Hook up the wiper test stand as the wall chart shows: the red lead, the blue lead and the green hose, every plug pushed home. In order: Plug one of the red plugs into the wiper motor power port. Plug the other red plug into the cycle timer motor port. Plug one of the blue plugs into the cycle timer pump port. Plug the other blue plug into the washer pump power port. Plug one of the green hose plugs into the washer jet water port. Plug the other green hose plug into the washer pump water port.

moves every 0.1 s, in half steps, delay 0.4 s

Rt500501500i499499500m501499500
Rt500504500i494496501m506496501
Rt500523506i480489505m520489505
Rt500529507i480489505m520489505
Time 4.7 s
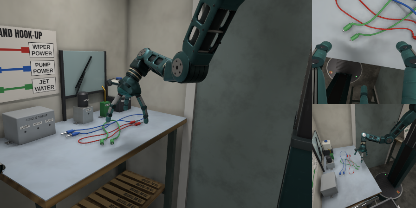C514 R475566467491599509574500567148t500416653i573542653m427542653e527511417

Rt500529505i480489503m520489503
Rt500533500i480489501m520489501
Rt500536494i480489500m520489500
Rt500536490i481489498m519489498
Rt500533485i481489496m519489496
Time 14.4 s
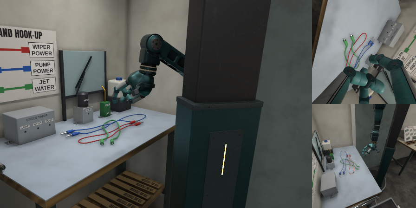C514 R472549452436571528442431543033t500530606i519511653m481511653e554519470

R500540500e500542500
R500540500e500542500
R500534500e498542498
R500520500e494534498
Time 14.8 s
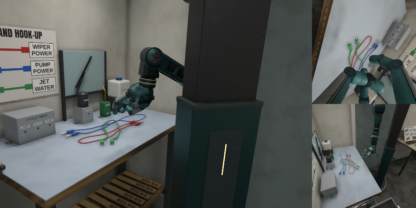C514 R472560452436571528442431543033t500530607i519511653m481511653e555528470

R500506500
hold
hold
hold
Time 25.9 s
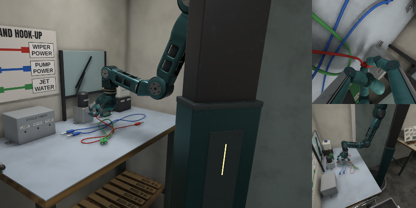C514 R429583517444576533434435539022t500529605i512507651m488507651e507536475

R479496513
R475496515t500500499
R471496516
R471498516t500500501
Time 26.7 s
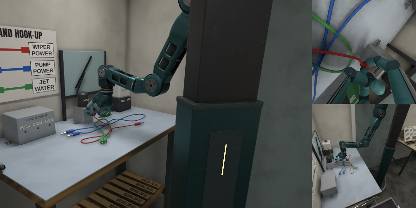C514 R425583520445577533434436539021t500529604i512507650m488507650e502534477

hold
R492498506
R498500502500500500500
R500500500
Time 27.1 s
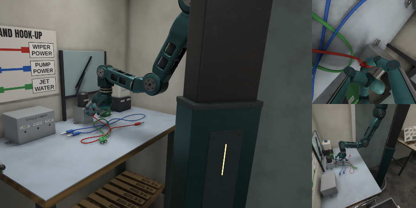C514 R424583520445577532434436539021t500529606i512507650m488507650e501533478

hold
hold
Rt500499499i502501499m499501498
Rt500499500i508505499m492505499
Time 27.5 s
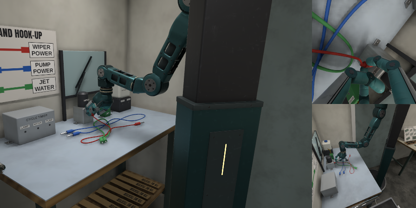C514 R424583520445577533434436539022t500530607i512507650m488507650e502534477

hold
Ri508505498m492505498
Ri504502501m495503501
Rt500500498i500500503m499500503
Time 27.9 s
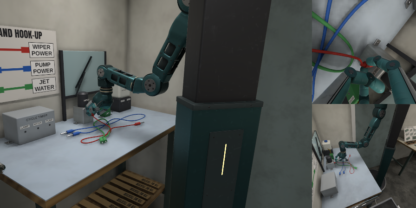C514 R424583520445577532433436539022t500530607i512507650m488507650e502534477

R500500500t500500497i497498503m502499503
Ri497498502m503498502
Rt500500499m502499501
Rt500500501
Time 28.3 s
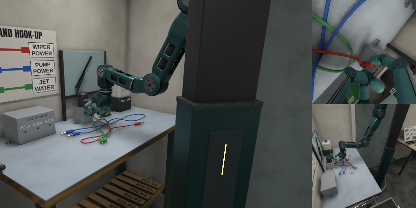C514 R424583520445577532434436539035t500529607i521512649m479512648e502534477

hold
Rt500500502
R502496500
R506480496
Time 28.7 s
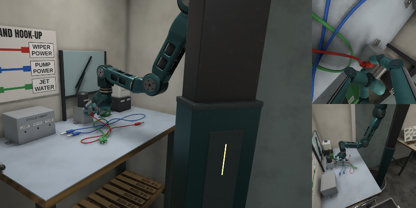C514 R424583520445577532433436539032t500529605i519511652m481511652e502534477

R514464495500504502500
R535460490502520506500
R555464489504538508500
R561476489503550510500
R558488493501554510500
R556496495500554506500
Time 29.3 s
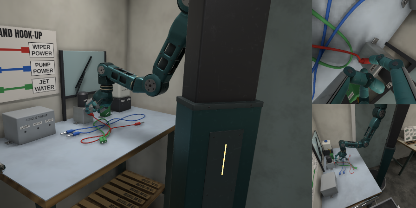C514 R425579519445577533434436540032t500529606i519511652m481511652e503534477

R552498499498554504500
R550502501498554504500
R550504501496554504500
R550506503496556504500
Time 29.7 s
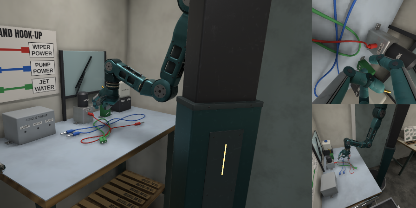C514 R438574518454573551455431557032t500529606i519511652m481511652e513539471

R548506505496556502500
R548508505496554500500
R548510507494554498500
R546512506494554498500
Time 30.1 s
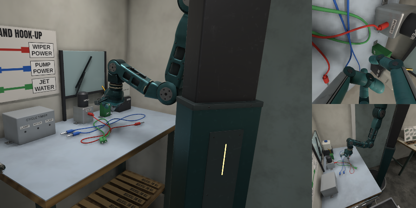C514 R449574518475573564483432571032t500529606i519511652m481511652e518540468

R546512508496554498500
R546516508496554494500
R544518510494554494500
R542522510494550494500
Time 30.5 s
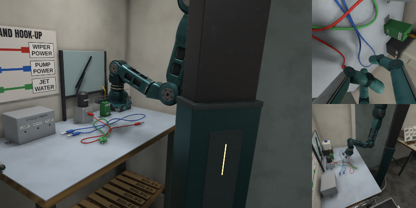C514 R460576519502575566513434574032t500529606i519511652m481511652e519540467

R538524510496544496500
R528526508498532498500
R518524503500520500500
R508514500500510500500
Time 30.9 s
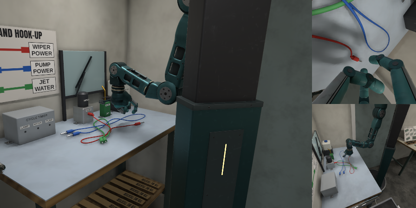C514 R471579520530576557539436566032t500529606i519511652m481511652e517540469

hold
hold
hold
R500514500502502500500
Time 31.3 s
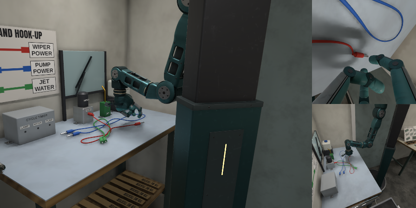C514 R478584521545577546553436555032t500529606i519511652m481511652e517540471

R500528500502504500500
R500534498500506500500
R498532498
R498526500
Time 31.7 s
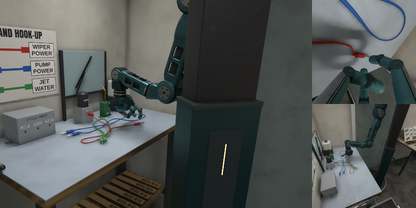C514 R478585521545577545554436554032t500529606i519511652m481511652e517539471

R500520500
R502512500
R500504500
hold
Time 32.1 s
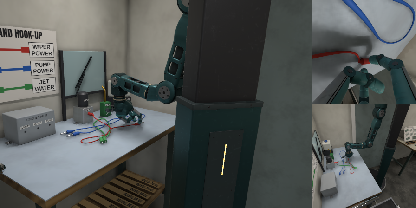C514 R478592521547576544556435552032t500529606i519511652m481511652e517539471

hold
Ri492495501m509495500
Ri483490491m517490491
Ri483490491m517490491
Ri483490490m516490490
Ri484491489m516491489
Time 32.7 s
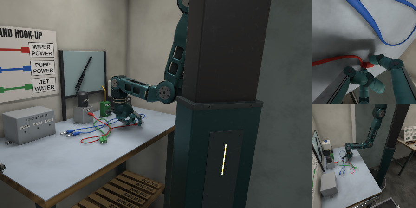C514 R478594521547576544556436552032t500529606i519511652m481511652e517540471

hold
hold
hold
hold
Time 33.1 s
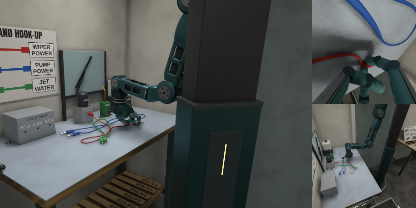C514 R478594521547576544556436552022t500529606i513507651m488507650e517540471

R500484500m515491490
R500468500
R500464500
R500468500
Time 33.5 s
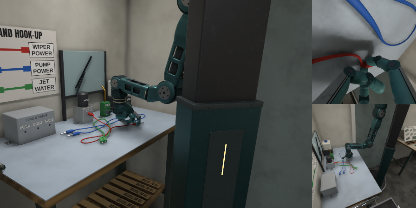C514 R478594521547576544556436552022t500529606i513507650m488507650e517540471

R500480500
hold
hold
hold
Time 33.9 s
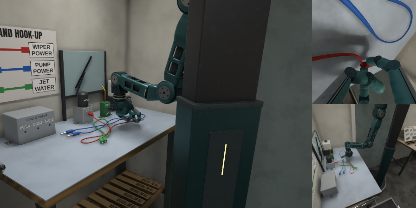C514 R478589521547577544556436552022t500529606i513507650m488507650e517540471

R489490487500492500500
R475480473500480500500
R457478452500466500500
R443480437500454500500
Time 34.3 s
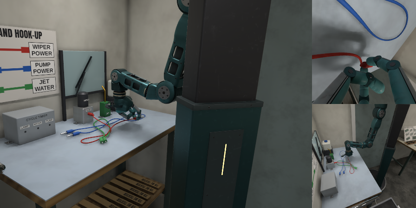C514 R478586521547577544556436552022t500529606i513507650m488507650e517539471

R438480429500448500500
R436482428500448500500
R436486430500448502500
R436486432500448504500
